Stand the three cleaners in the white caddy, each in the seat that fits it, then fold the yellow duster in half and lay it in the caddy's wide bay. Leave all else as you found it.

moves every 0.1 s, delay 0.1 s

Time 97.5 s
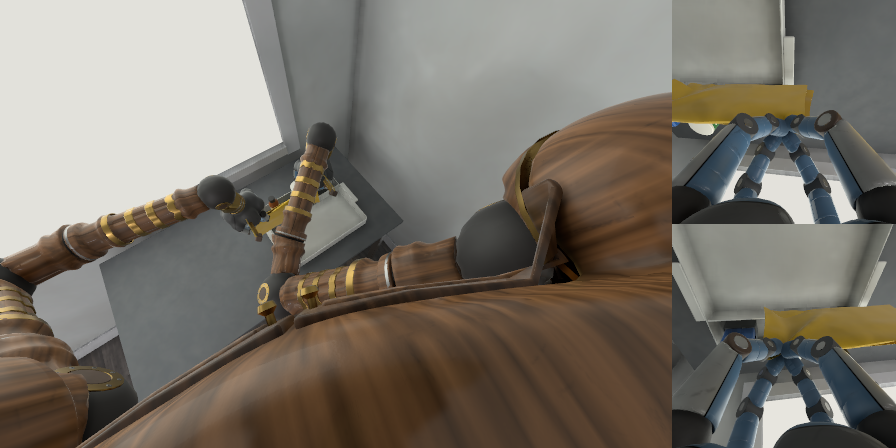C566 R477683372479597510404477516007t500485677i509499675m500512676r489501676e469636264 L430683339498597523481522404007t500514678i506502673m502488676r490497676e344603264

R534501527504500500500e508507530 L534500526502499503500
R528500522503500500500e507505525 L528500521
R519499515503500500500 L519499515501500502500
R513500509 L512499509
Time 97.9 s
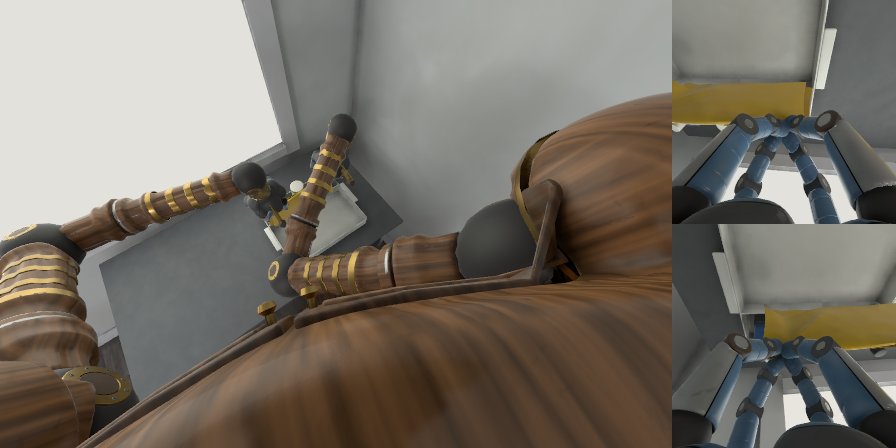C566 R490683384479597515404477514007t500485677i509499675m500512676r489501676e472639276 L443683350494597525481523405006t500514678i505502673m502488676r490497676e356607282

R507500504 L506499504
L501499501501500500500
L500499499
Lt500484491i487498492m498520487r519503488
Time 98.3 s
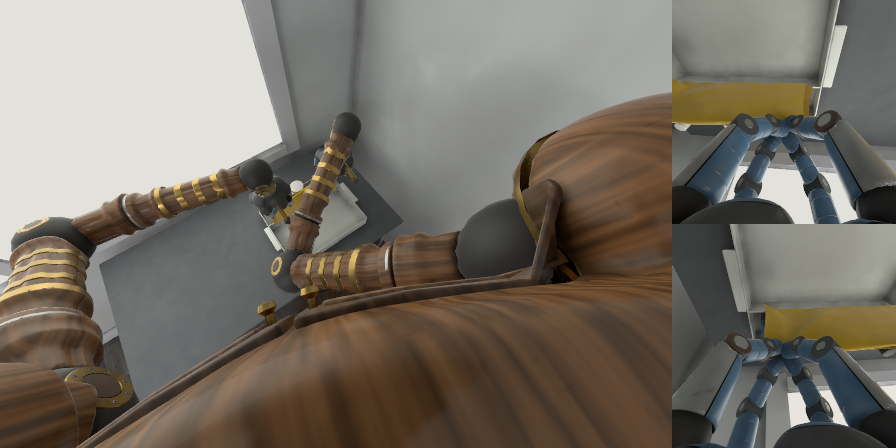C566 R492683386479596516404477514007t500485677i509499675m500512676r489501676e474640279 L445683353493596525481524405006t500514678i505502673m502488676r490497676e359607286

Lt500490494i495498497m498512493r511503493
Lt500491495i496498498m498511494r510503495
Lt500493496i498498499m498509495r508503496
hold
Lt500492496
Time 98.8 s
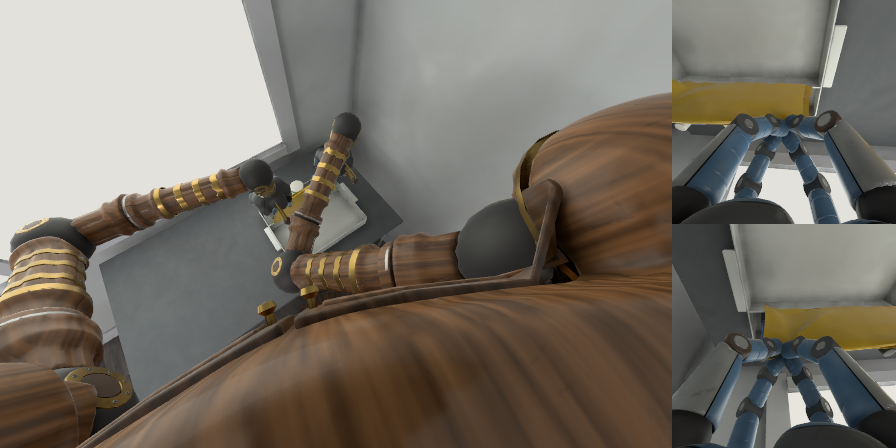C566 R492683386479596516404477514007t500485677i509499675m500512676r489501676e474640279 L445683352493596526481524405007t500514678i505502673m502487677r490497676e359607286

hold
hold
hold
hold
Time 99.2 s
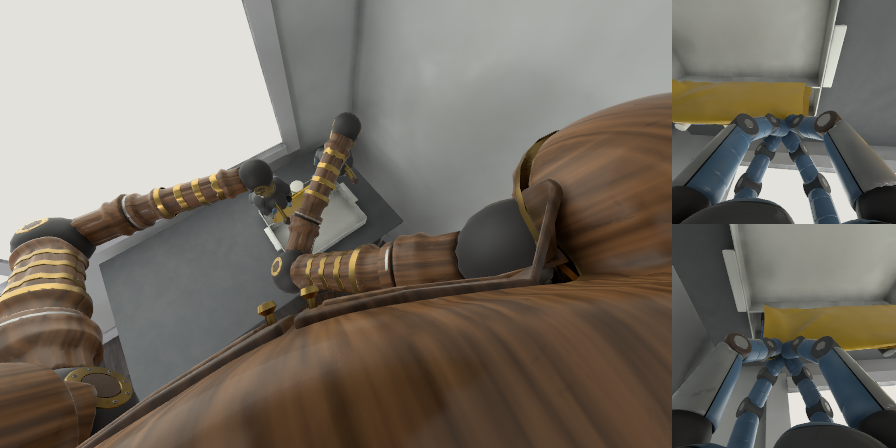C566 R492683386479596516404477514007t500485677i509499675m500512676r489501676e474640279 L445683352493596526481524405008t500514679i506502673m502487677r490497676e359607286

R504501498 L504501497
R506503496 L506504494500499501500
R506508496500499501500 L507508494
R505513497 L505512496
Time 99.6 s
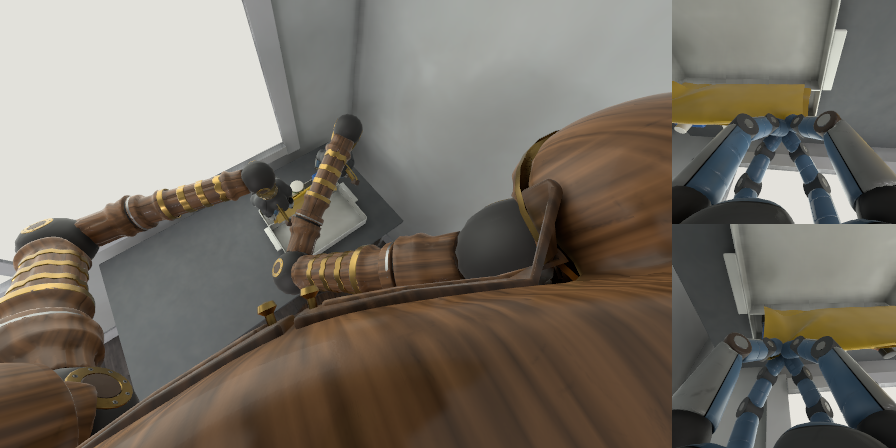C566 R494684385479596516404476514007t500485677i509499675m500512676r489501676e474641278 L446684351492596526482524405008t500514679i506502673m502487677r490497676e360608286

R503517499t500508496i493501496m500490495r511499494 L502517498t500491495i496498498m498511494r510503495
R500520500t500506497i496501497m500492496r508499495e503503497 L501521499t500489494i493498497m498514492r513503493e503506497
R500523500t500507496i494501497m500491495r510499494e503503497 L501523500t500487492i491498494m498517490r515503490e503507498
R502524499t500509495i491501495m500488493r513499493e505505496 L501524499t500485491i488498492m498520488r518503488e504509497
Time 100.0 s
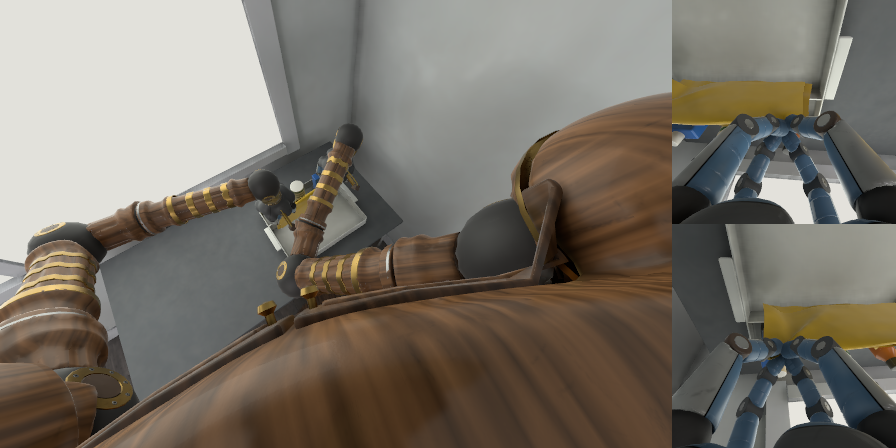C566 R494693385478596515404476513007t500485678i509498674m501512676r489501677e476643277 L447693351492596526482524405007t500514679i505502674m502487677r490497677e361612285

R507522493500500499500t500511494i489502493m499485491r515499491e507507494 L506522493500500499500t500483490i486498491m498522486r520503487e504511495
R511519487t500513492i486502491m499483489r518499488e507507491 L510519487499500499500t500481489i484498489m498524484r523503485
R512517484499500499500t500515491i484502489m500481487r520498486 L512517483498500499500
R513516483t500513493i487501492m500483490r518498489 L513517482498500499500t500484490i487499491m498521486r520503487
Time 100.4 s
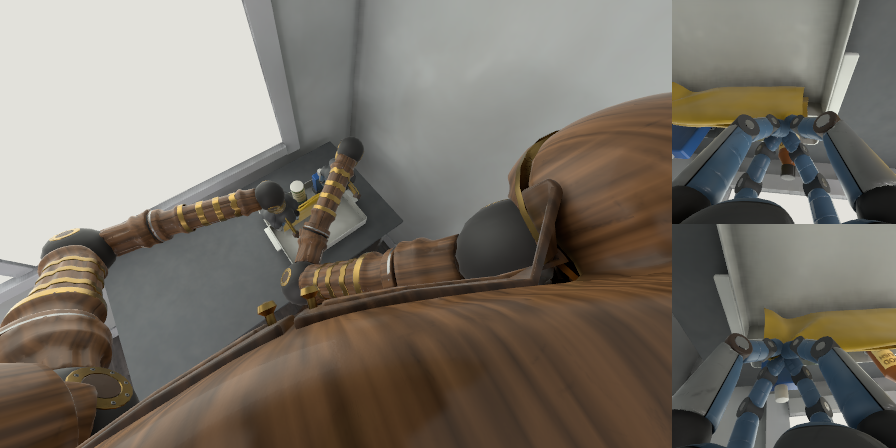C566 R497702381479597515404477513006t500486677i508499674m500511676r489502676e479645273 L449702347493597524482523404006t500513679i504501673m502488677r490496676e363616284

R513517484498500499500t500511494i489501494m500486492r515498491 L513517483499500499500t500486491i489499493m498519489r517504489
R512517484498500498500t500512493i487501492m500483490r518498489 L513516483499500499500t500491495i497499499m498511494r510504495
R512517483497500498500t500515491i484502489m499480487r521498486 L512516483498500498500t500489494i495499497m498513493r512504493
R513516483497501498500t500510495i491502495m499487493r514498492 L512517483497500498500t500491495i497499499m498511494r509503495
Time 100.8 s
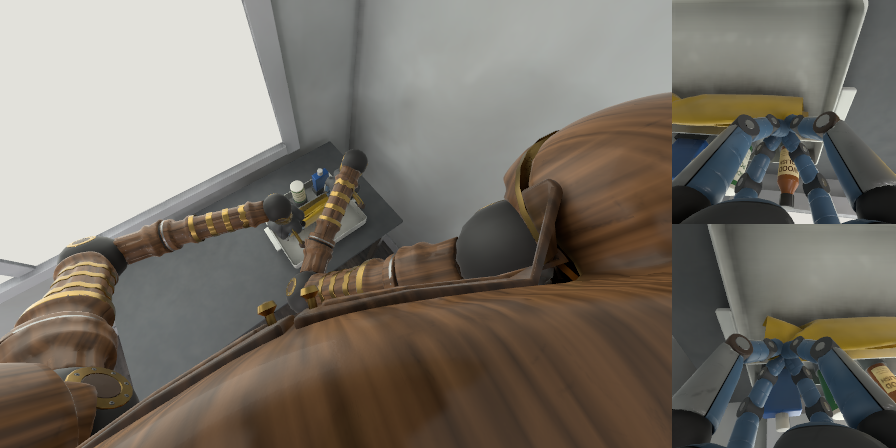C566 R501710374481597512403479514005t500486678i508498675m501511676r489502677e482648267 L455710340495597522483521404007t500514679i505502674m502487678r490497677e366622281

R513516484497500498500t500511493i489502493m499485491r516498490e503502495 L512517483496500498500t500489494i494498497m498514492r512503493e506508498
R513517484496500497500t500513492i486502491m500483489r519498488 L512516483496500498500t500491495i497498499m498511494r510503495
R512517484496500497500t500512493i487502492m499484490r517498489 L512516484496500497500t500489494i494498497m498514492r512503493
R512517484496500497500t500513492i486502491m499482489r519498488 L512517484496500497500t500487492i491499495m498517490r515503491
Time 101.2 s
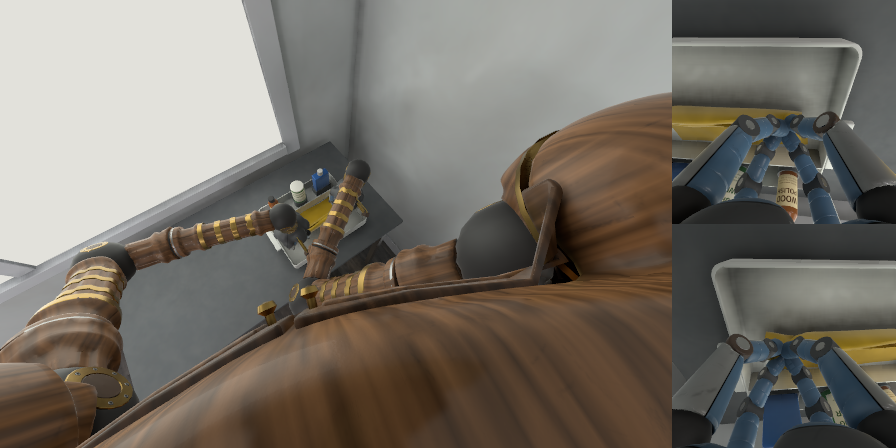C566 R507718367484598507403483515005t500486678i508498675m501511676r489502677e484650263 L460718333498599517483516403008t500514679i505501674m502487678r490497677e368627280

R511515485496500498500t500515491i483502489m499480487r521498486 L511515485497501498500t500485491i489499493m498520488r518503489
R509513487497500498500t500513492i486502491m499482489r519498488 L509513487497501498500t500483490i487499491m498522486r520503487
R508510489498500498500t500515491i483502489m499480487r521498486 L508510489498500498500t500481488i484498489m498524484r523503484
R507508491498500498500t500510494i490502494m499487492r514498491 L507508491498500499500t500480488i483498488m498525483r524503484
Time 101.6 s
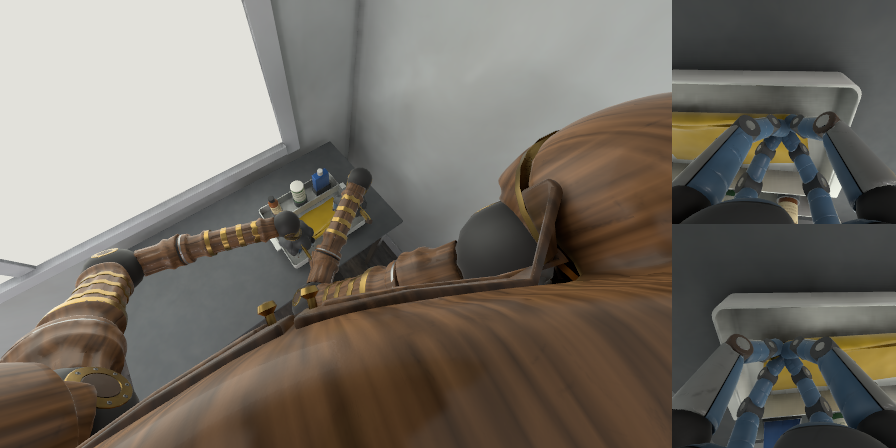C566 R511725361487599503402487516005t500486678i508498674m501511676r489502677e486651261 L464725327502599512483512402007t500514679i504502674m502488678r490497677e370631277

R505504495t500506497i495502498m499492496r510498495 L504504495t500482489i486498490m498522485r521503486
Lt500488493i494498496m498514492r513503492
Rt500507496m499491495 Lt500491495i497499499m498511494r510503495
Ri494502497
R501500499
